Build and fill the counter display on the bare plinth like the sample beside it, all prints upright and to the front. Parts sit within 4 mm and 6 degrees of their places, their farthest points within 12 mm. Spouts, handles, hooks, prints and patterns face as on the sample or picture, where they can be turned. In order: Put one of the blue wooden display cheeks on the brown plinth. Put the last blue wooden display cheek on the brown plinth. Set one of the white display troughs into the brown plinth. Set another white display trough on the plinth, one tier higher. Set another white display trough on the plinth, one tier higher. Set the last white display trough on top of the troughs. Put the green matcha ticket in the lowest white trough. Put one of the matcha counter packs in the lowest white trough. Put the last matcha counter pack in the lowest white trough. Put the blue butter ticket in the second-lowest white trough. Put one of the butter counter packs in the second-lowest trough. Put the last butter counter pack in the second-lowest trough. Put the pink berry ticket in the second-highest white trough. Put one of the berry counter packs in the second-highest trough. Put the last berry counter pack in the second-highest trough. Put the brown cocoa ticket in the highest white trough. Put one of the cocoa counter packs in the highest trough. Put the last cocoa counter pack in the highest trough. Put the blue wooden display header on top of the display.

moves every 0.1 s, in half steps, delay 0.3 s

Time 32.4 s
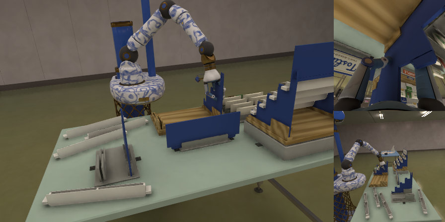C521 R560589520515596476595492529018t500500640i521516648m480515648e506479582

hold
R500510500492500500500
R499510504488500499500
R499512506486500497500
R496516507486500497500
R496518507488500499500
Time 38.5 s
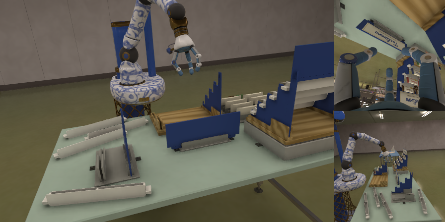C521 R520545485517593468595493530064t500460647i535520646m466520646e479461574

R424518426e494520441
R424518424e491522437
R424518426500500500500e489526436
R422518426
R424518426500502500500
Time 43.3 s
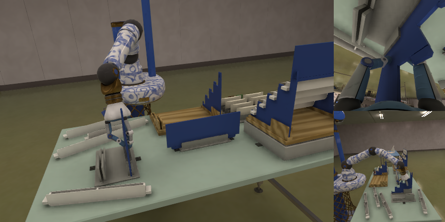C521 R459592425514595472596494528018t500499641i520515649m480515648e464501516

R507424514i494482494m508481494
R512430531502502498500i491480493m509480493
R522454560e524440548
R529478584502500498500e532434560
R532488597504500499500
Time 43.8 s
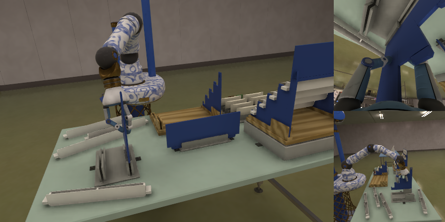C521 R460575428514595472596495528018t500499641i521515648m480515648e465491522

R532490599
R532490599506500501500
R534490597
R532492597504500501500i496493497m504494497
R532492597506500499500i495489496m506491496e503458570
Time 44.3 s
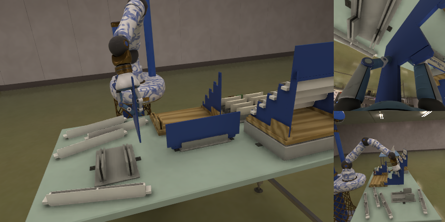C521 R469572453514595473596493527018t500499642i520515648m480514648e471473541

R534490599i494486494m508487494e501462572
R532490597i493481493m509482493
R530490597504500501500i491480493m509480493
R533492595506502501500
R531498586
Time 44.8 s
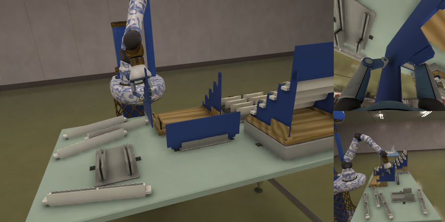C521 R478569480514596475596492527019t500500641i520516648m480516648e470461561

R525506573504500501500
R515516544
R504524517
R501518504
hold
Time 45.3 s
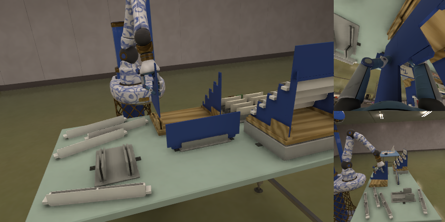C521 R485570500514596477596492526018t500499642i520515648m479514648e465455574

R500498502502500500500
hold
hold
R495506505502496500500
R492514509502494500500
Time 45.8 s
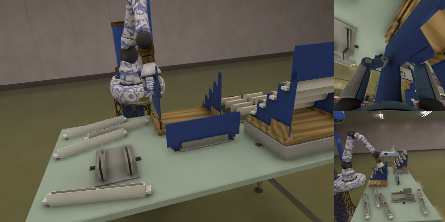C521 R485573501513597478596492526018t500499642i520515648m479514648e466456573

R494516507502496500500
R499516504
R500518502
R500522500
R500532500
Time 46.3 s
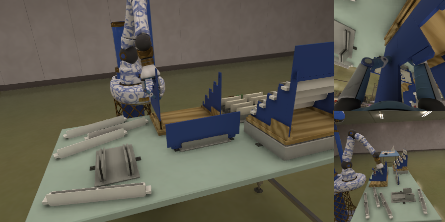C521 R484576502514597480595492529018t500499642i520515648m480514648e467457570

R502540500
R502546500i498494498m503495498e525518471
R502544500i498490497m505493497e522518472
R502534502i497485496m507489496e515514479
Ri494482494m510484494
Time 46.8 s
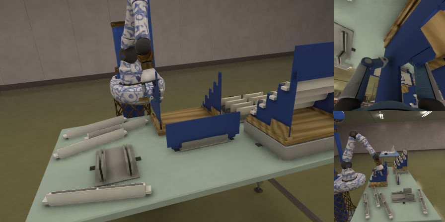C521 R484581502514597479595492529018t500500641i519516648m479514648e469458567

Ri492481493m508482494
Ri491481493m508481494
hold
R502520500
R502526498500500502500
R502530498
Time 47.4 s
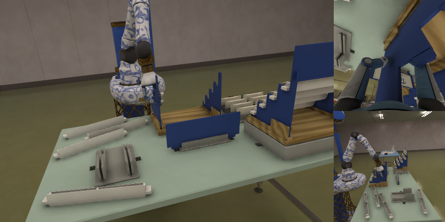C521 R484583502514597479595492529017t500500641i519516647m479515647e470459565

R504530499
R505528497498500500500
R503526495496500499500
R504524493494502499500
R506524491492502498500
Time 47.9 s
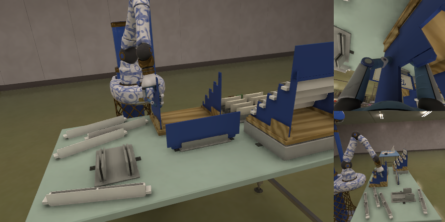C521 R484586502514597478595493529017t500500640i519516647m480514647e470460563

R506522489492500498500
R507520487492500500500i498493499m503495499
R506516489i497489499m504491498
Ri496483498m504486498
Rm506482496
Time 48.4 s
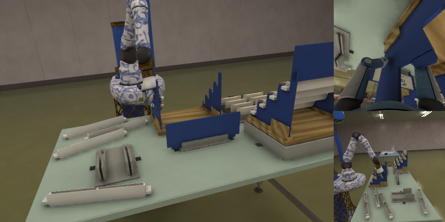C521 R484589501515596475595492529017t500500640i520516647m480515647e468461560

Ri494482497
Ri493481495m508481494
R510512494488500497500
R509512498484502499500
R506516501486502499500
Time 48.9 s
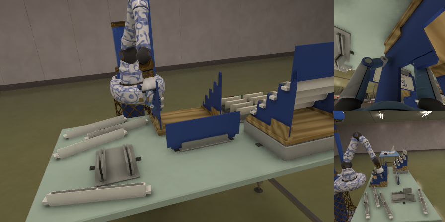C521 R484589501515596475595493529018t500501640i519517648m481516648e469461560

R508514500488500499500
R507516495489500502500
R507518497491500502500
R506522499492500500500
R506524501i499493499m501494499
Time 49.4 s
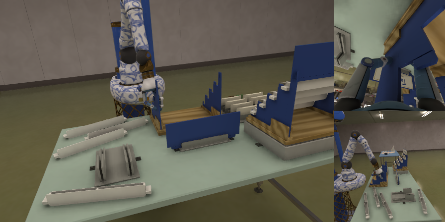C521 R483591503516593468596494529017t500501640i519516648m481515647e457460556

R500526500491502502500i499490497m502492498
Ri498487496m503490497
Ri497484495m504487496
Ri494482494m504484495
Ri492481493m505482494
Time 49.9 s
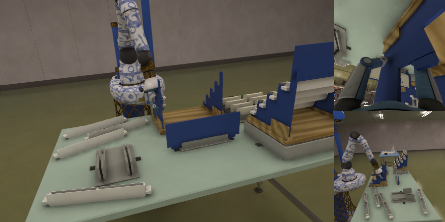C521 R487591504519593467594493533017t500499640i520515647m481514647e453460554

Rt500511494i491489495m507490496
R479520491493510503500t500504498i498495499m502496499
R483514494495508503500t500499500i501500500m499500500
R487508495496508501500i502500500m498500500
R489500496496504501500t500498500i503501500m498501500
R499494496496498501500t500498500i503500500m497500500
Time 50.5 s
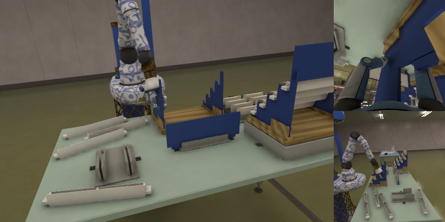C521 R487591505519593468594493534017t500499640i519516647m481514647e454460555

R507488497498496498500t500491502i506500500m494500500
R507488497t500479504i512502499m488502499
Rt500474505i517504499m483505499
Rt500475504i512504500m488505500
Rt500484502i505502500m495502500
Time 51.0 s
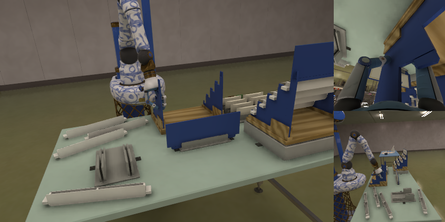C521 R487590505519593468594492533028t500492641i524518647m477516647e455459557

Rt500491501i499500500m501500500
Ri497498500m503498500
R502496500t500492500i502501500m497502500
R506486501500500502500m496502500
R512474501
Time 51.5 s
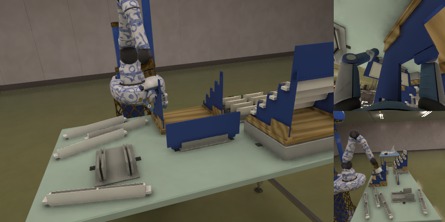C521 R487589504519593468594492533063t500463646i536521647m465520647e454459557

R515464499498498500500
R510452500
R504436499
R504422501
R500414500
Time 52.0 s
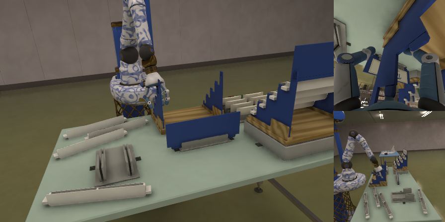C521 R489582504520592467594492534072t500456646i538522647m462522647e463456570

R496414499
R494414499502504500500
R477420501504510501500
R452434504506522501500
R428464509508532500500
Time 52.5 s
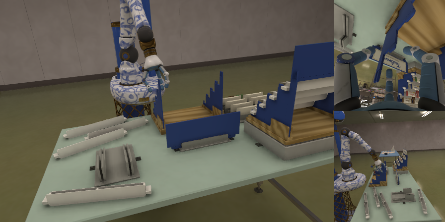C521 R490560505520592467594492534072t500456646i538522647m462522647e446451583

R415506513511538498500
R411536514513540499500
R411552516513540499500
R411556516512540501500
R411556514512538501500
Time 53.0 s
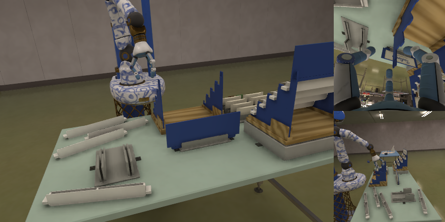C521 R472552507513595470599489508072t500456646i538522647m462522647e429452588

R415554513513536499500
R421552514513536499500
R425548515512534501500
R420548509512536501500
R414554508510538500500
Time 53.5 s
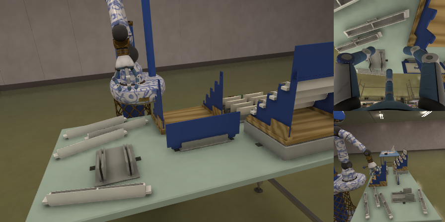C521 R448567511506598479595488470072t500456646i538522647m462522647e438452584

R410560509510540500500
R409558513513540499500
R411556514513538499500
R413556514513538499500
R422554512511534498500
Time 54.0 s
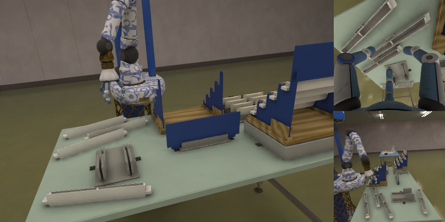C521 R424582515501599489578493438072t500456646i538522647m462522647e458458559

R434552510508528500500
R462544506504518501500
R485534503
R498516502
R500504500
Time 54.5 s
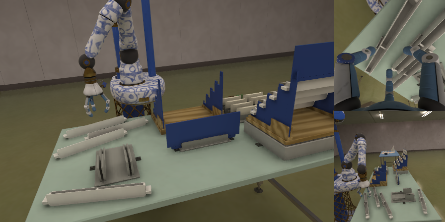C521 R404597518501600499556499417072t500456646i538522647m462522647e449471537

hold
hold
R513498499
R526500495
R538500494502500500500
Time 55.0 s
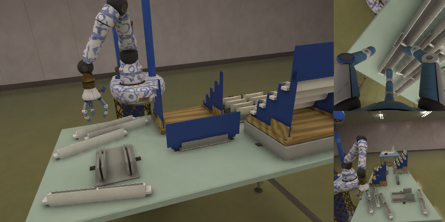C521 R403601518500600499555499416072t500456646i538522647m462522647e448472535

R547500492e540498506
R542500493500500502500
R530500494
R515500497
hold
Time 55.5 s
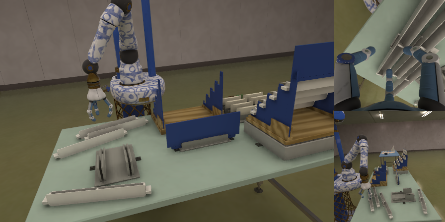C521 R412601517500600500555500416072t500456646i538522647m462522647e455471537

hold
hold
R508500500
R517500497500498498500
R519500498
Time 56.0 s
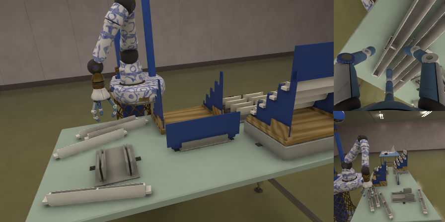C521 R415601516499600499555500416072t500456646i538522647m462522647e457471538

R515500497
R509500498
hold
hold
R500512500
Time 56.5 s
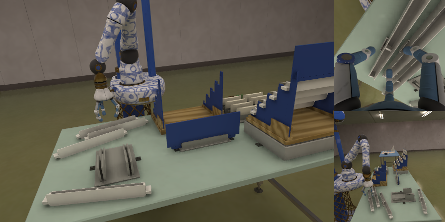C521 R419601516500600500555500417072t500456646i538522647m462522647e458471539

R502528500
R500540502
R500544502
R498538502e484524472
R497528505
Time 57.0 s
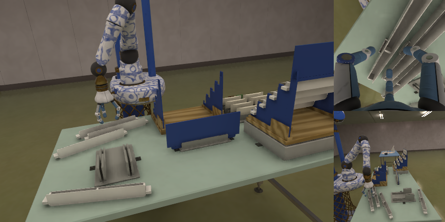C521 R419606516500600500555500417072t500456646i538522647m462522647e456473535

R499514504
hold
hold
Rt500510500i491495500m509495500
Rt500506503
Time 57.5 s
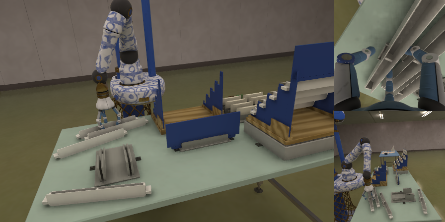C521 R419613517500600500555500417072t500456646i538522647m462522647e453477530

Rt500508503i491495500m509495500
Rt500509502i493496500m507496500
Rt500513500
Rt500514499
Rt500515498
Rt500515497
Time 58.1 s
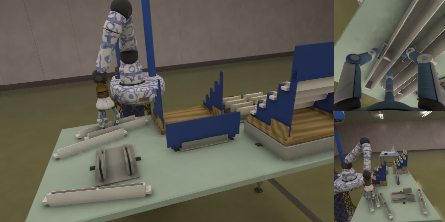C521 R419613517500600500555500417046t500470649i527516647m473516647e453477530

Rt500515496i499498499m501498500
Rt500516495i499495498m501495499
Rt500517494i499491498m501491499
Ri499487497m502488497
R500498502i497486497m503486497
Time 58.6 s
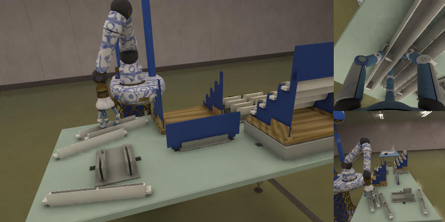C521 R419613517500600500555500417041t500481649i526519647m473519647e453477530

R500486502t500516493i495485497m505485496
R500468500
R500446500
R500428500
R500418500
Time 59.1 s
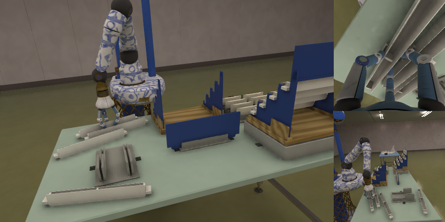C521 R419609517500600499555500417039t500480650i526517646m474517646e454475533

R500416500e533460564
R500414500e529464566
R500414500e518466569
R500414500
R502414498
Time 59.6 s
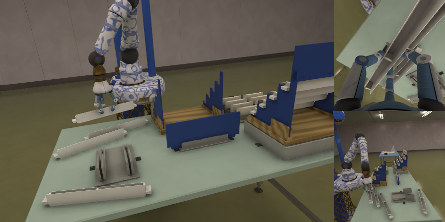C521 R419587517500600499555499417039t500479650i526517647m474517646e462464550

R512414503502500502500e504472579
R525418507502502502500e511478580
R549434519502504500500e538492572
R568456525502506500500
R584482530502508500500
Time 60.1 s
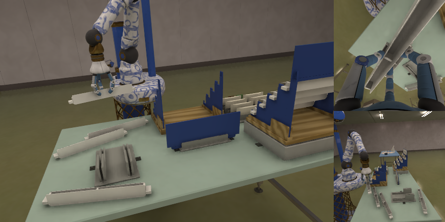C521 R421564518499600499555500416039t500479650i526517647m474517646e463455572

R593504534502510500500
R597516535502510500500
R597522535502508500500
R596526537502508498500
R596526537502510498500
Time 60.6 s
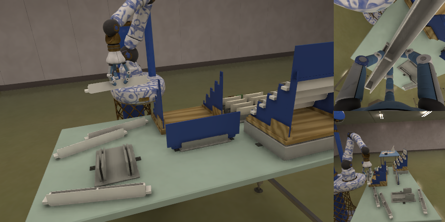C521 R444560526498600501548501412039t500479650i526517647m474517646e484461588

R597526535502510498500
R597526535502510498500
R595526535502508498500
R597526535502508500500e529540557
R597526535502510498500e525542554
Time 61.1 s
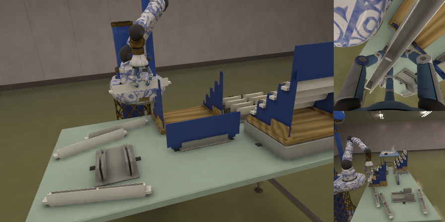C521 R470567537498600503540503408039t500479650i526517647m474517646e497471605

R597528535502510498500
R597528535502508498500
R597528535502508498500
R587540531500508498500e518538529
R576554527500508498500e526544520
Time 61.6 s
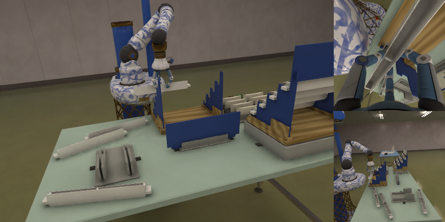C521 R496575547497600505532506405039t500479650i526517647m474517646e503482619

R555566520e528542504
R534572511502502498500e530538494
R515562505500502498500
R506544501
R500522500
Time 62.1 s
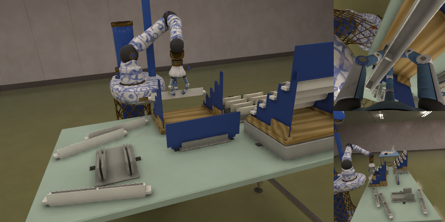C521 R514590553497600506527507404039t500479650i526517647m474517646e510493623

hold
hold
hold
R503506495501498496500
R506512489
R506514491
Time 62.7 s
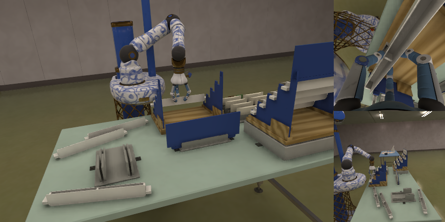C521 R515596553498600506526506404039t500479650i526517647m474517646e512496622

R502516498500500498500
R500518500
R498520500
R500516500e508516500
R500512500
